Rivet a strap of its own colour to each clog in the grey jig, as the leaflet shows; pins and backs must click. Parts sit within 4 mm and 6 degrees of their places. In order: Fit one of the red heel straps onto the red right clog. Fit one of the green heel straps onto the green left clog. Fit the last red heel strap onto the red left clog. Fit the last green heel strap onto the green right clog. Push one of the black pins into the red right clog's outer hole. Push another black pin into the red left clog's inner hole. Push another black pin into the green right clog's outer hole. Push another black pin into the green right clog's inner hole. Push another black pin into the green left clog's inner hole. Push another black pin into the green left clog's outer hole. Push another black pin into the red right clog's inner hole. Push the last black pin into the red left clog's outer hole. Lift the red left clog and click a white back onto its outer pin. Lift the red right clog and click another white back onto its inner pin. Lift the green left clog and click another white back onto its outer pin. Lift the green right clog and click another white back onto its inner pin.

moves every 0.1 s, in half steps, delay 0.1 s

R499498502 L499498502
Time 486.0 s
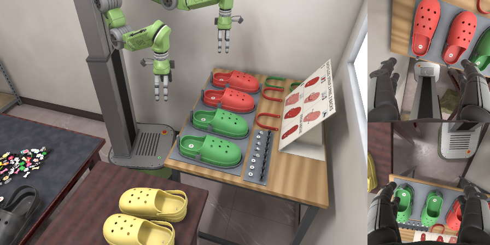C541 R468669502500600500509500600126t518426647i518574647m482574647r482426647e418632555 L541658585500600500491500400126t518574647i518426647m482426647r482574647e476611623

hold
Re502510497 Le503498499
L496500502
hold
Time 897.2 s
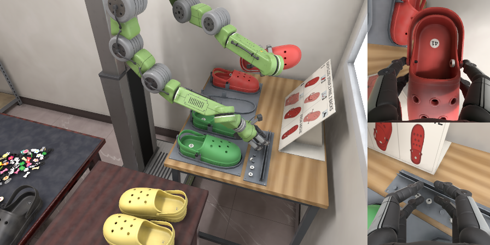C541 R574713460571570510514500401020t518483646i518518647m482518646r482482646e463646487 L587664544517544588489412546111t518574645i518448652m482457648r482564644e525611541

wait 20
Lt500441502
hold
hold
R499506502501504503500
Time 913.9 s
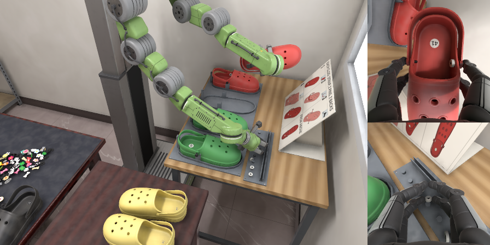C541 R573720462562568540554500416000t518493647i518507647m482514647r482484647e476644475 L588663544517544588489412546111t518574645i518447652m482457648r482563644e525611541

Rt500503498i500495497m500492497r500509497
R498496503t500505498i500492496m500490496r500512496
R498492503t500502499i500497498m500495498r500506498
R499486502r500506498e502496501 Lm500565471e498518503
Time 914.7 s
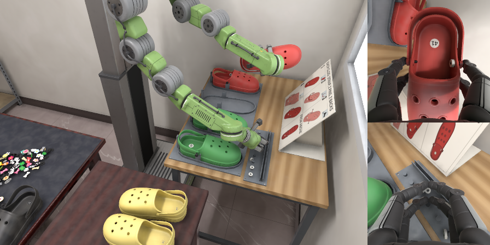C541 R573717462562568540554500416000t518493646i518506646m482507645r482492645e475643476 L588663544517544588489412546111t518574645i518447652m482456648r482563644e524613541

R499496502t500503501i500498501m500499502r500501502 Lt500448504
Rt500503500i500498500 L498498503
Rm500496500r500504500
Rt500505498i500494497m500497498r500503498
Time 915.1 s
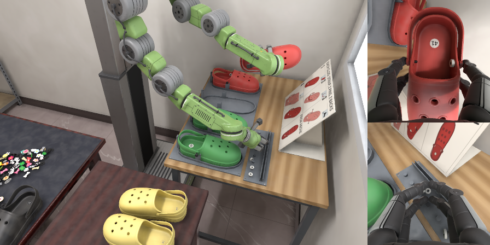C541 R573716462562568540554500416000t518494647i518507648m482507647r482492647e475643476 L588664544517544588489412546111t518574645i518447652m482456648r482563644e524613541

Rt500506497i500492496m500495497r500505497
hold
Ri500492497
Rt500505498m500496499r500504499
Ri500493497
Rt500504498
hold
Ri500494497m500496498
Rt500504498r500504498
hold
hold
hold
Rt500503498i500495498
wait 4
Rm500497498
hold
hold
hold
Rt500503498i500496498r500503499
hold
hold
R498492503500504500500t500502499i500497498m500498499r500502499
R500488504499510502500t500496500i500504500m500503500r500497500
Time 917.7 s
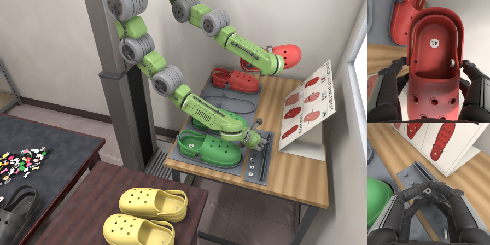C541 R573716462562568540554500416000t518493646i518506647m482506646r482493646e475643476 L588664545517544588489412546111t518574645i518447652m482456648r482563644e524613541

R500488507499518502500t500488500i500512500m500509501r500491500
R502490508497526501500t500486500i500514501m500511501r500489501
R501494510497530501500t500490501 Lt500448503i501577475
R503496511499532502500t500496500i500506500
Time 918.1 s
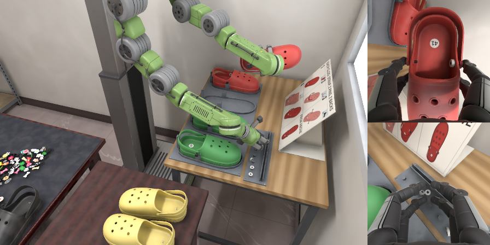C541 R574715463565569531543500410015t518484646i518514647m482513646r482487646e470644480 L588664545517544588489412546111t518574645i518447652m482456648r482563644e524613541

R503498511499534502500t500500501i500501500r500498500
R503498511496534502500t500501500
R501498510496534502500i500499500
R501498510499534502500t500501500
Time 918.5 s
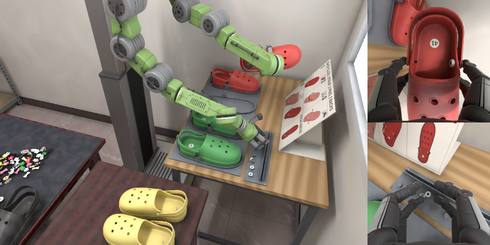C541 R574714464569571514520499402023t518480647i518520647m482518647r482482647e464645486 L588664545517544588489412546111t518574645i518447652m482456648r482563644e524613541

R503498511499534502500t500501500 Li501577475
R505498512496534502500i500499500 L496498502i501577475
R503498511496534502500t500501500 Li501577475
R503498511499534502500i500499500 Li501577475
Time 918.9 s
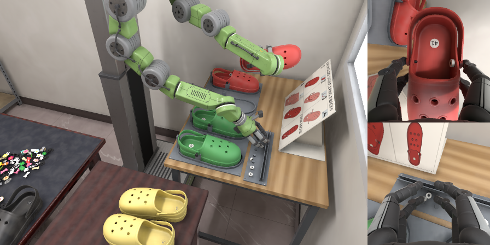C541 R575714465569572495495498400022t518481647i518519647m482518647r482482647e462644490 L587664545517544588489412546111t518574645i518447652m482456648r482563644e524613541

R504498509499536502500 Li501577475
R504498509498534503500 Li501577475
R504496509496532502500 Li501577475
R505496507497530501500 Li501577475
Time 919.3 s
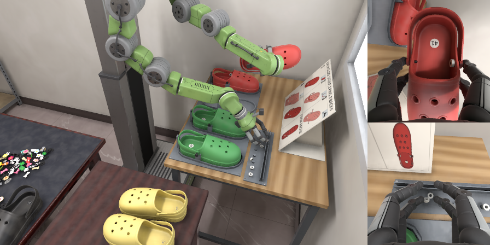C541 R576714467564573478471496404020t518482647i518518647m482518647r482482647e464643493 L587664545517544588489412546111t518574645i518447652m482456648r482563644e524613541

R501498505499524502500 Li501577475
R501498503500516500500 Li501577475r501422478
Li501577475
Li501577475
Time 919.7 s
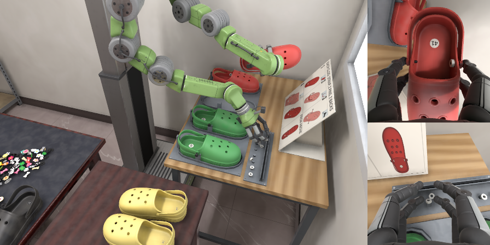C541 R577714467559573466455495411020t518482647i518518647m482518647r482482647e467643495 L588664545517544588489412546111t518574645i518447652m482456648r482563644e524613541

Li501577475
Li501577475
Li501577475
Li501577475
Li501577475
Li501577475
Li501577475
Li501577475
Li501577475
Li501577475
Li501577475
Li501577475
Li501577475m501565471
Li501577475m501565471r501422478
Li501577475m501565471r501422478
Li501577475m501565471r501422478
Li501577475m501565471r501422478
Li501577475m501565471r501422478
Li501577475m501565471r501422478
Li501577475m501565471r501422478
Li501577475m501565471r501422478
Li501577475m501565471r501422478
Li501577475m501565471r501422478
Li501577475m501565471r501422478
Li501577475m501565471r501422478
Li501577475m501565471r501422478
Li501577475m501565471r501422478
Li501577475m501565471r501422478
Li501577475m501565471r501422478
Li501577475m501565471r501422478
Li501577475m501565471r501422478
R497502501500498500500 Li501577475m501565471r501422478
R496510502500494500500 Li501577475m501565471r501422478
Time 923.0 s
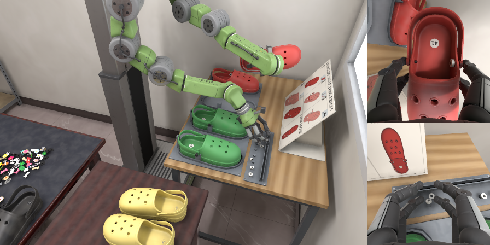C541 R577714467559573466455495411020t518482647i518518647m482518647r482482647e467643495 L587664545517544588489412546111t518574645i518447652m482456648r482563644e524613541

R495516501500492500500 Li501577475m501565471r501422478
R495518501500492500500 Li501577475m501565471r501422478
R497516501501494498500 Li501577475m501565471r501422478
R499514502 Li501577475m501565471r501422478
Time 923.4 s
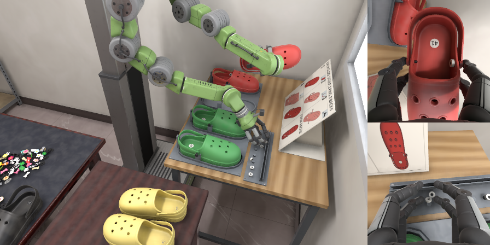C541 R577718468561573469459495409020t518482647i518518647m482518647r482482647e467643494 L587664545517544588489412546111t518574645i518447652m482456648r482563644e524613541

R499510502 Li501577475m501565471r501422478
R499506502 Li501577475m501565471r501422478
Li501577475m501565471r501422478
Li501577475m501565471r501422478
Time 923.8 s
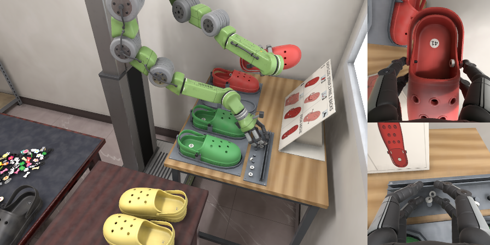C541 R577720468561573470460496408020t518482647i518518647m482518647r482482646e467644494 L587664545517544588489412546111t518574645i518447652m482456648r482563644e524613541

Li501577475m501565471r501422478
Li501577475m501565471r501422478
Li501577475m501565471r501422478
Li501577475m501565471r501422478
Li501577475m501565471r501422478
Li501577475m501565471r501422478
Li501577475m501565471r501422478
Li501577475m501565471r501422478
Li501577475m501565471r501422478
Li501577475m501565471r501422478
Rr500501500 Li501577475m501565471r501422478
Li501577475m501565471r501422478
Li501577475m501565471r501422478
Li501577475m501565471r501422478
Li501577475m501565471r501422478
Rr500500501 Li501577475m501565471r501422478
Li501577475m501565471r501422478
Li501577475m501565471r501422478
Rr500499500 Li501577475m501565471r501422478
Li501577475m501565471r501422478
Li501577475m501565471r501422478
Li501577475m501565471r501422478
Li501577475m501565471r501422478
Rr500498500 Li501577475m501565471r501422478
Rt500503500i500497500m500497500r500503500 Li501577475m501565471r501422478
Rt500505500i500494500m500495500r500505500 Li501577475m501565471r501422478
Rt500505500m500495500 Li501577475m501565471r501422478
Rt500505500i500494500m500495500r500505500 Li501577475m501565471r501422478
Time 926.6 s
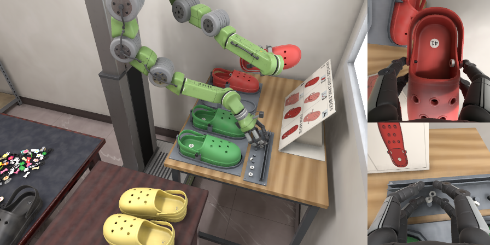C541 R577720468561573470460496408014t518485647i518515647m482515647r482485647e467644494 L587664545517544588489412546111t518574645i518447652m482456648r482563644e524613541

Rt500505500i500494500m500499500r500501500 Li501577475m501565471r501422478
R497500501t500505500i500494500 Li501577475m501565471r501422478
Rt500505500i500494500r500500499 Li501577475m501565471r501422478
Rt500505500i500495499 Li501577475m501565471r501422478
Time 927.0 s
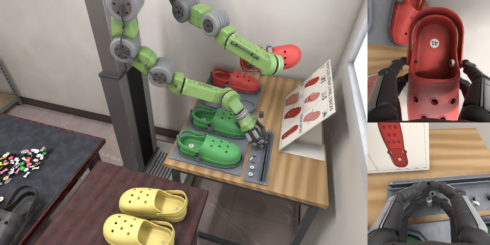C541 R577720468561573470460496408001t518491647i518508647m482515647r482486647e467644494 L587664545517544588489412546111t518574645i518447652m482456648r482563644e524613541

Rt500502499i500496498m500494498r500505498 Li501577475m501565471r501422478
R499496502t500504497i500492496m500489496r500511497 Li501577475m501565471r501422478
R499492502t500502498i500495497m500493497r500507498 Li501577475m501565471r501422478
R499486502t500502499i500496498m500494498 Li501577475m501565471r501422478
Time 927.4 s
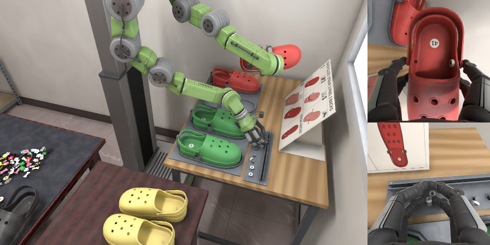C541 R577720468561573470460496408000t518493646i518506646m482513647r482487647e467644494 L587664545517544588489412546111t518574645i518447652m482456648r482563644e524613541

R499482502 Li501577475m501565471r501422478
R499482502 Li501577475m501565471r501422478
R497486501 Li501577475m501565471r501422478
R499490502 Li501577475m501565471r501422478
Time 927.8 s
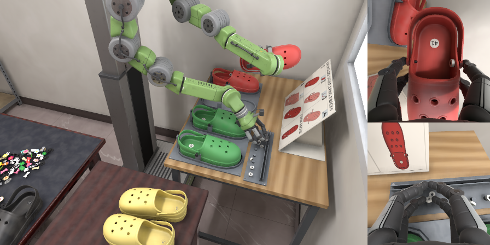C541 R577717468561573470460496408000t518493646i518506646m482514647r482487647e466643494 L587664545517544588489412546111t518574645i518447652m482456648r482563644e524613541

Li501577475m501565471r501422478
Li501577475m501565471r501422478
Li501577475m501565471r501422478
Li501577475m501565471r501422478
Li501577475m501565471r501422478
Li501577475m501565471r501422478
Li501577475m501565471r501422478
Li501577475m501565471r501422478
Li501577475m501565471r501422478
Li501577475m501565471r501422478
Li501577475m501565471r501422478
Li501577475m501565471r501422478
Li501577475m501565471r501422478
Li501577475m501565471r501422478
Li501577475m501565471r501422478
Li501577475m501565471r501422478
Li501577475m501565471r501422478
Li501577475m501565471r501422478
Li501577475m501565471r501422478
Li501577475m501565471r501422478
Li501577475m501565471r501423478
Li501577475m501565471r501423478
Li501577475m501565471r501423478
Li501577475m501565471r501423478
Li501577475m501565471r501423478
R497496501 Li501577475m501565471r501423478
R495484509498496499500 Li501577475m501565471r501423478
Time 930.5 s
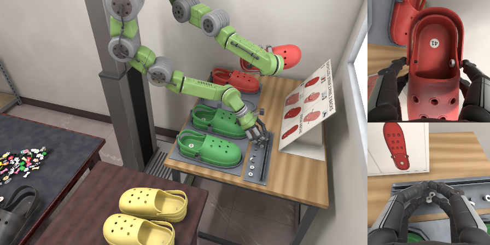C541 R577716468561573470460496408000t518493646i518506646m482514647r482487647e466643494 L587664545517544588489412546111t518574645i518447652m482456648r482563644e524613541

R492470521498492496500 Li501577475m501565471r501423478
R486456540495488493500 Li501577475m501565471r501423478
R479444560490482490500 Li501577475m501565471r501423478
R474436577487474486500 Li501577475m501565471r501423478
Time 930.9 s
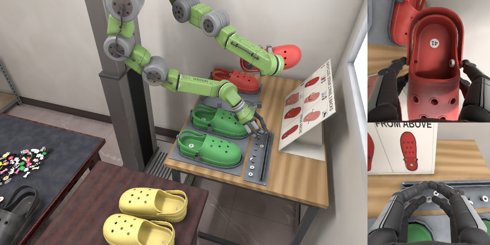C541 R575709474566570472466494406000t518493646i518506646m482514647r482487647e461643495 L588664545517544588489412546111t518574645i518447652m482456648r482563644e524613541

R469430590485470482500 Li501577475m501565471r501423478
R466428598482468478500 Li501577475m501565471r501423478
R467428601481468477500 Li501577475m501565471r501423478
R466430603481466477500 Li501577475m501565471r501423478
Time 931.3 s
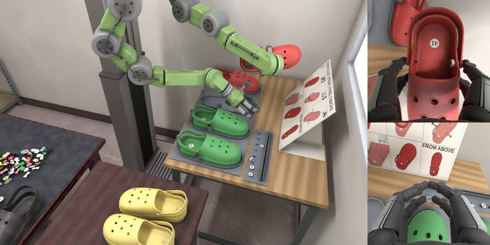C541 R569694493579558480486486402000t518493646i518506646m482514647r482487647e445643497 L587664545517544588489412546111t518574645i518447652m482456648r482563644e524613541

R466430603479466476500 Li501577475m501565471r501423478
R466430603477468475500 Li501577475m501565471r501423478
R466430603478470474500 Li501577475m501565471r501423478
R465432600478470474500 Li501577475m501565471r501423478
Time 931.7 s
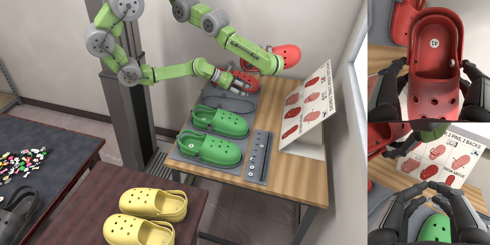C541 R562679515591541493505471404000t518493646i518506646m482514647r482487647e434642494 L587664545517544588489412546111t518574645i518447652m482456648r482563644e524613541

R467434597478470474500 Li501577475m501565471r501423478
R480442587481474477500 Li501577475m501565471r501423478
R494454575483480481500 Li501577475m501565471r501423478
R514468556488486484500 Li501577475m501565471r501423478
